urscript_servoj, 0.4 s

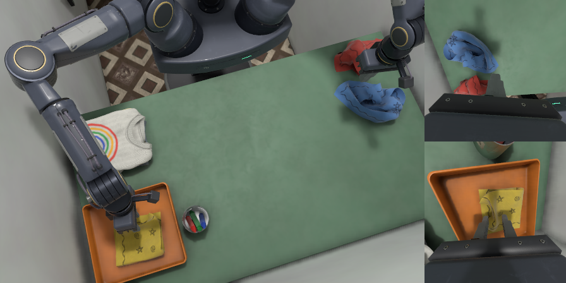R joints 56 57 61 81 -79 58 -66, 588 -408 74, 34 -3 -94, 94 -8 34, 30. L joints -16 15 -34 109 -13 54 -19, 393 330 172, 0 0 -100, -17 -99 0, 0. Torso joints 494. Base. Camera 653 -196 984, -24 7 -97, 29 96 0
servoj([0.9724, 0.9883, 1.0658, 1.4210, -1.3791, 1.0051, -1.1559]) # right
rq_move(186) # right
servoj([-0.2838, 0.2586, -0.6000, 1.8994, -0.2306, 0.9362, -0.3319]) # left
rq_move(255) # left
set_torso([0.494])
set_base([0.000, 0.000, 0.0000])

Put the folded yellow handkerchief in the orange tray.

servoj([0.9266, 0.9234, 1.0917, 1.3665, -1.2504, 1.1703, -1.2150]) # right
rq_move(245) # left
